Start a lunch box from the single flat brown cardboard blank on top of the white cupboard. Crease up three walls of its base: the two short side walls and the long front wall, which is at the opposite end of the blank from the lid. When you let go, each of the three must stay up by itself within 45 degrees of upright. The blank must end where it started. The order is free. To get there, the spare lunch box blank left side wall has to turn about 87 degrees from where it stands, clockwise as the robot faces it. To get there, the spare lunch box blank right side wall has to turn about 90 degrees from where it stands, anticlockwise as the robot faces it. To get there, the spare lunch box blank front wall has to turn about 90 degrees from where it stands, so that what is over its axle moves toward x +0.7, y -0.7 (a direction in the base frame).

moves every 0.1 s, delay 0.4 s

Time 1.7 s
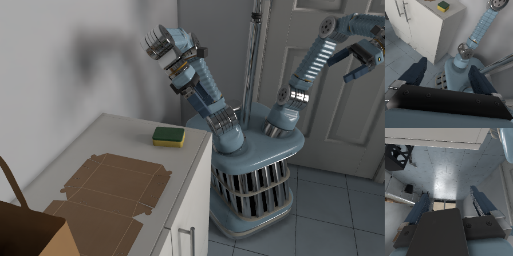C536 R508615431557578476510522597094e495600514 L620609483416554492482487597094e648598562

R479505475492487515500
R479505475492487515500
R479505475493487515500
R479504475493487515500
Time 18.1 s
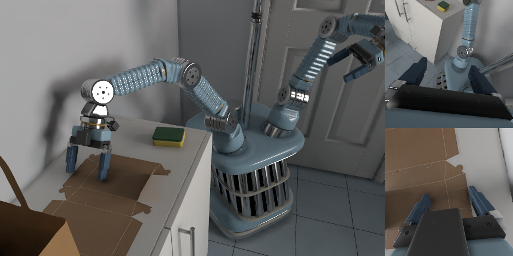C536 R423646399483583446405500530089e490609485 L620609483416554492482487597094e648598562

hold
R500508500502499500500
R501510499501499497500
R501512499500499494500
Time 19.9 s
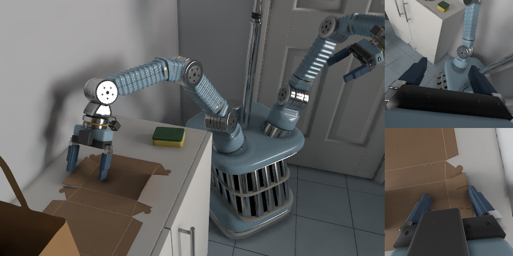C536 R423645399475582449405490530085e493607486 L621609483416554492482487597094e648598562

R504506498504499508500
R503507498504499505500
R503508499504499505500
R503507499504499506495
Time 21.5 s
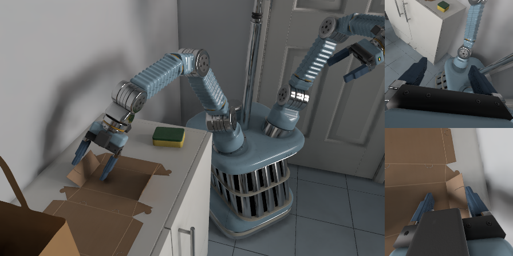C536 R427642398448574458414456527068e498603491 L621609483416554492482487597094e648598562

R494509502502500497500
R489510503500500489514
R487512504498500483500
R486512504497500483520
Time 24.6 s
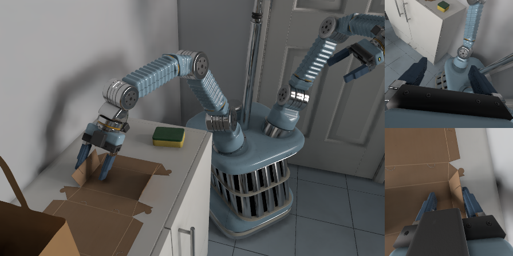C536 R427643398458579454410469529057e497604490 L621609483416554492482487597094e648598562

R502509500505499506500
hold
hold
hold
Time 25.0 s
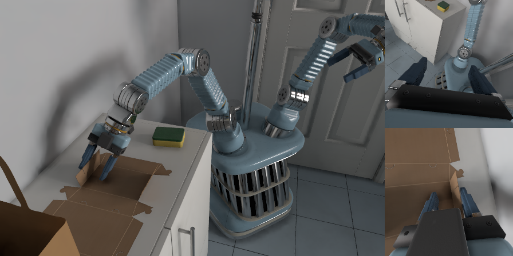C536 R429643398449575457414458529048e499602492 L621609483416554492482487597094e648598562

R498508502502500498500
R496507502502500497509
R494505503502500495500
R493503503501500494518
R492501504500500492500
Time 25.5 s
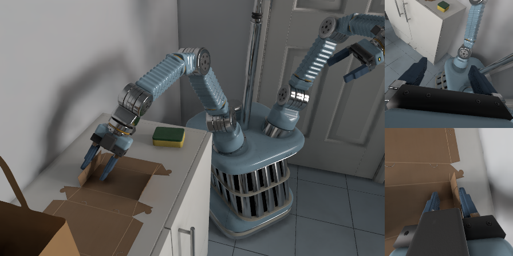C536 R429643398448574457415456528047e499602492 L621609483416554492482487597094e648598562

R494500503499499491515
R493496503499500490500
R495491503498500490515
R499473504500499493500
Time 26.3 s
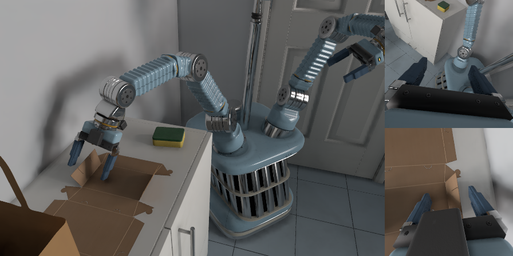C536 R424641399463581454408475529094e496606487 L620609482416554492482487597094e648598562

R505493507517489507500
R505494507517489507500
R505495507517489507500
R505496507518490507500
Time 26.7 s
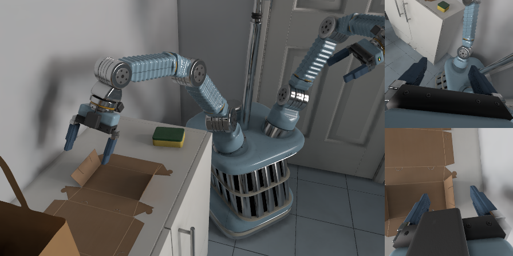C536 R427629401464585461407469518094e494609481 L620609483416554492482487597094e648598562

R505496507518490507500
R505497507517490507500
R506498507517489507500
R506498508517489507500
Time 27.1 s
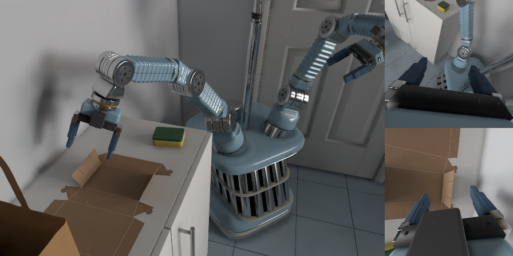C536 R429627404461589476409459496094e493614472 L620609483416554492482487597094e648598562

R506500507518489507500
R505500507517490507500
R505500507517490507500
R505500507517490508500
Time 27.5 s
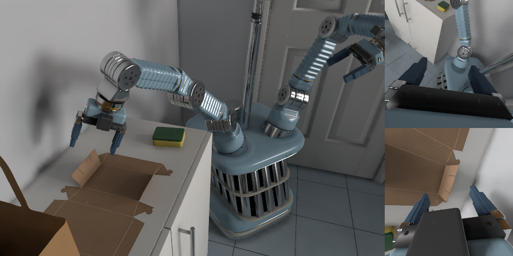C536 R431627406456589491415455474094e494620465 L620609483416554492482487597094e648598562

R505500507517489508500
R505500507517489507500
R504500507517489507500
R504501506517490507500
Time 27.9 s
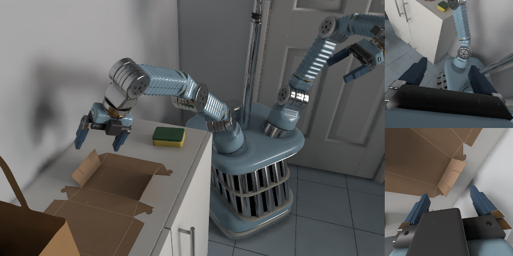C536 R433627408448586504424456452094e498618465 L620609483416554492482487597094e648598562

R504501506517490507500
R504502505517490507500
R504501505517489507500
R504501505517489507500
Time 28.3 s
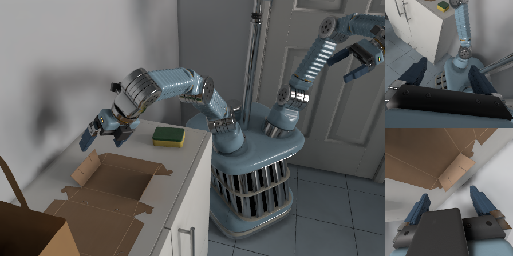C536 R434628410439578515436463433094e503613468 L620609483416554492482487597094e648598562

R503501504517490507500
R502501504517490507500
R502502503517490507500
R502501503517489507500
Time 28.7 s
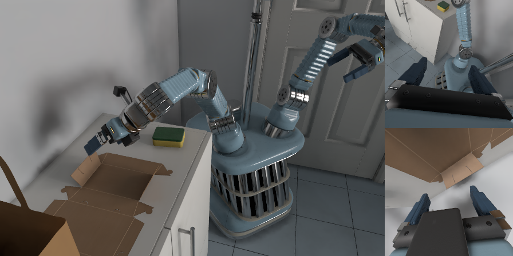C536 R436629412430568523449475417094e505610470 L620609483416554492482487597094e648598562

R501501502516490507500
R500499502510493504500
hold
hold
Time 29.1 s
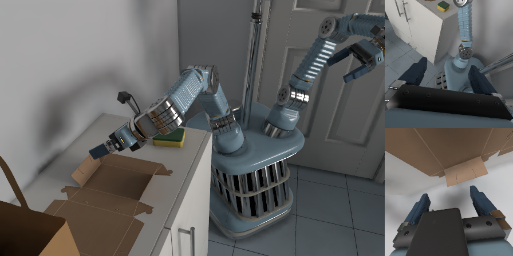C536 R436630413421556527463492407094e507608473 L620609483416554492482487597094e648598562

hold
R507514501498501498500
R512529500497501496500
R511534500497501496500
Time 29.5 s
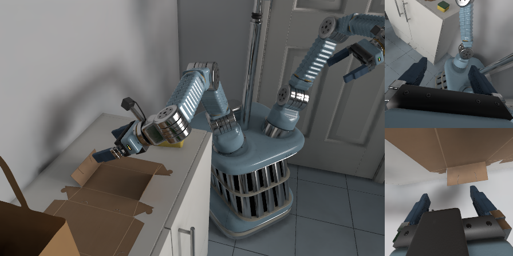C536 R436631413417549526471502404094e507607474 L620609483416554492482487597094e648598562

R505527501
R501518501
R500513501
R500510501
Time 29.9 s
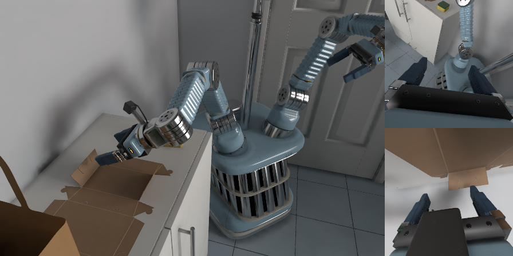C536 R439638413418552526470501405094e507607475 L620609483416554492482487597094e648598562

R500507501
R501507501
hold
hold
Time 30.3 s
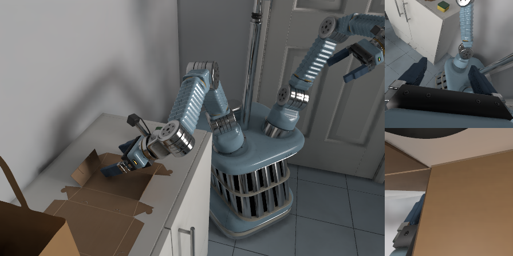C536 R439645412419552526470500405094e507607475 L620609483416554492482487597094e648598562

R500507499
R499507498501500497494
hold
hold
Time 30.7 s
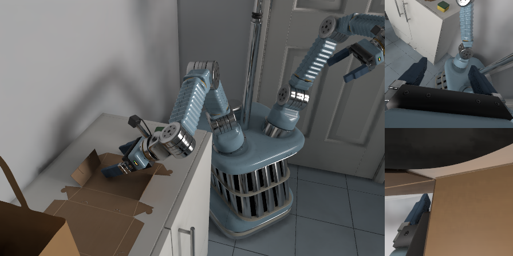C536 R440645413418551525470499405093e507607475 L621609483416554492482487597094e648598562

hold
R500507499501500498496
R500505499505500496500
R500504498509499495500
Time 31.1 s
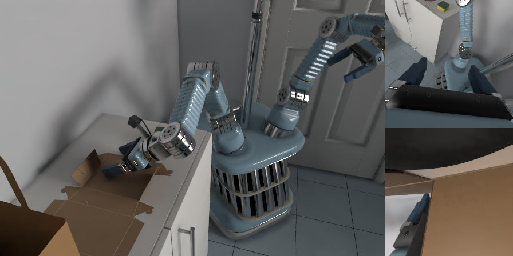C536 R440645412418552526470500405088e507607474 L621609483416554492482487597094e648598562

R499504499
R499505499505499497506
hold
hold
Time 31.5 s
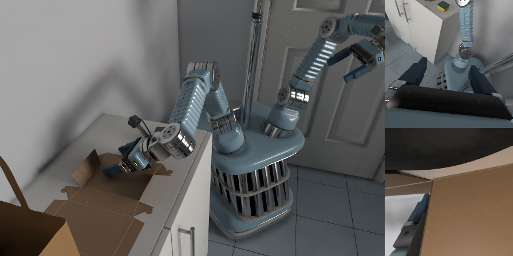C536 R440645412419552527469502405085e507608473 L621609483416554492482487597094e648598562

hold
R500507500502500497504
R500508501499500498500
R500511501496499499500
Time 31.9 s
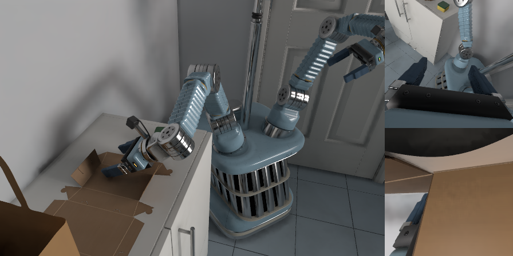C536 R440644412419551529470506405090e508609472 L621609483416554492482487597094e648598562

R499510500497499499500
R499509499500499498494
hold
hold
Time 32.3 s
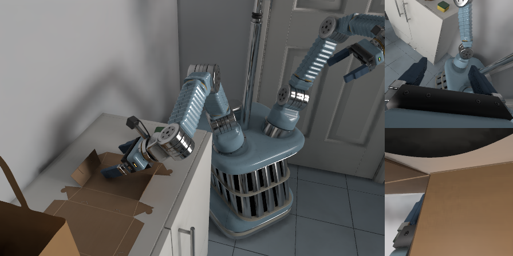C536 R440645412419552528469502405093e507608473 L621609483416554492482487597094e648598562

R499508498
R499508498502500497496
hold
R499507498504500497500
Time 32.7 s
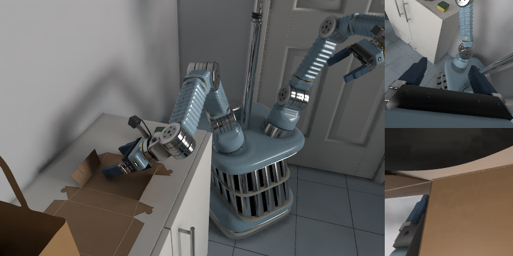C536 R440645412418551526470500405089e507608474 L621609483416554492482487597094e648598562

R499505497509499495500
R499503496514499494495
R499503496513499494500
R499504496511499495500
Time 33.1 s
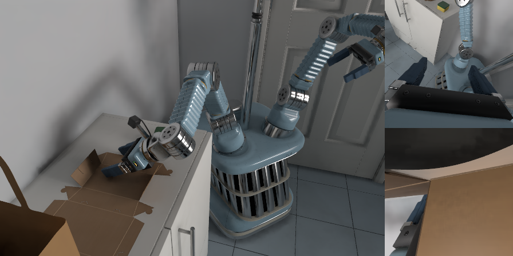C536 R439645412418551526469500405086e507608473 L621609483416554492482487597094e648598562

R499504496510499495500
R498504496511499495495
R499504496510499495500
R499505497508499496500
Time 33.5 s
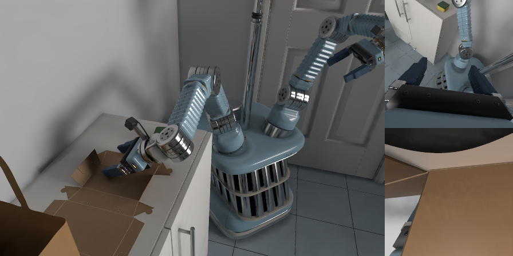C536 R439644412420551533469512406083e508611469 L621609483416554492482487597094e648598562

R499505497507500495500
R499505497508500495495
R499505497508500495500
R499506497507499496500
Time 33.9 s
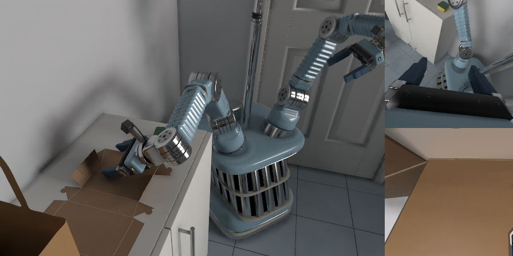C536 R439643411422550538470523408081e508614464 L621609483416554492482487597094e648598562

R499506497507499496500
R499506497508499496494
R499506497507500496500
R499507498506500496500
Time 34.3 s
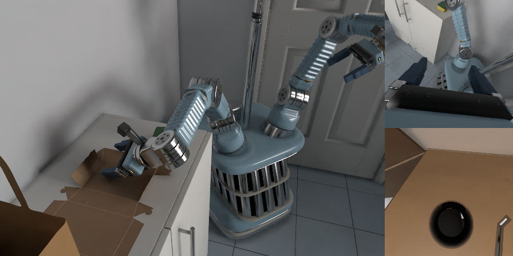C536 R439642410424549542471531410078e508617461 L621609483416554492482487597094e648598562

R499507498506500496500
R499507498507500496494
R499507498507500496500
R499507498506500496500
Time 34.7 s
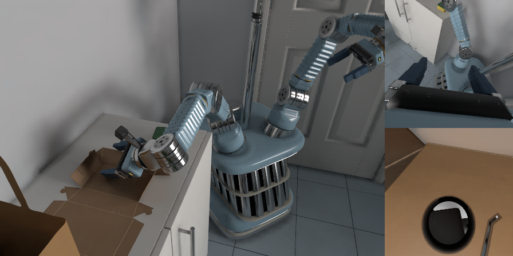C536 R439641409424547545471538412075e508620458 L621609483416554492482487597094e648598562

R499507498506500496500
R499507498505500496500
R500508503498500498500
R502509509489500501510
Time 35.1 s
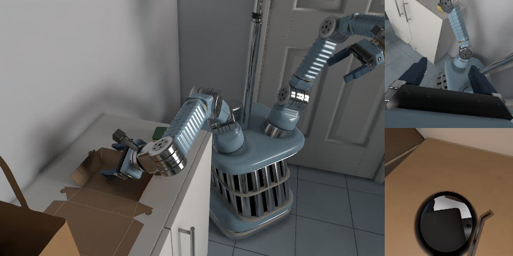C536 R438641409425546548472545415072e508623455 L621609483416554492482487597094e648598562

R503511512484500502500
R503512512483500502515
R502513509483500502500
R501514507483500502500
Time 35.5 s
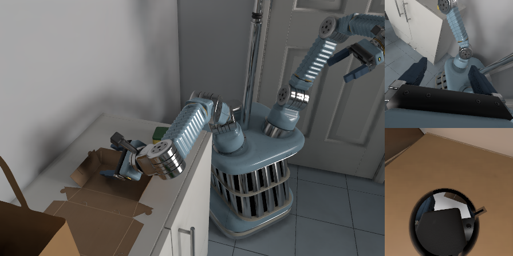C536 R438641409425545548472545415072e508621457 L621609483416554492482487597094e648598562

R501514506483500502500
R501514505485500502500
R501511504491500500500
hold
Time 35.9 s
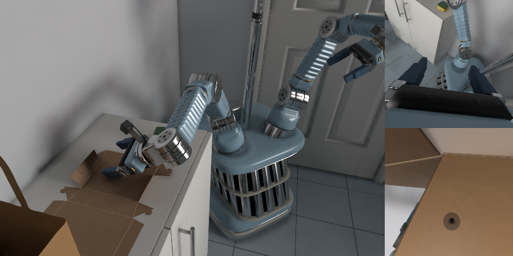C536 R440643412421550536470520407087e508611469 L621609483416554492482487597094e648598562

R500507501502500497500
hold
hold
R499500501501500498500
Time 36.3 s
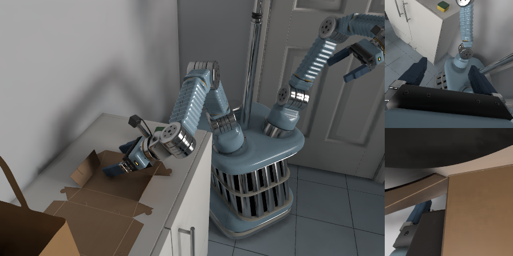C536 R440645413418552525470500405087e507607475 L621609483416554492482487597094e648598562

R500495502499500498496
R501493503493499497500
R503492505487498496491
R504493505482498495500
R505495505481498495495
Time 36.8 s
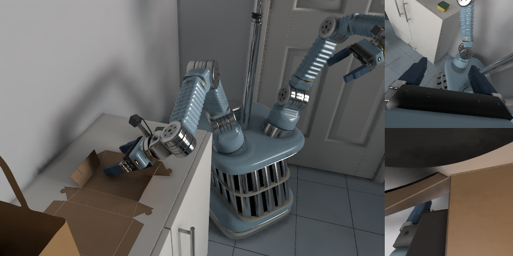C536 R440645413418552525470499405087e507607476 L620609483416554492482487597094e648598562

R504495504481498495500
R504495504482497495494
R504494504482497496500
R505494505481497496495
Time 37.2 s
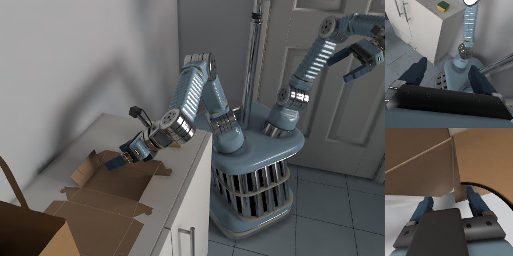C536 R441643415421560512472481406073e505603486 L620609483416554492482487597094e648598562

R505494505481497496500
R504495505481497496484
R503497505481498499500
R502501505481499502484
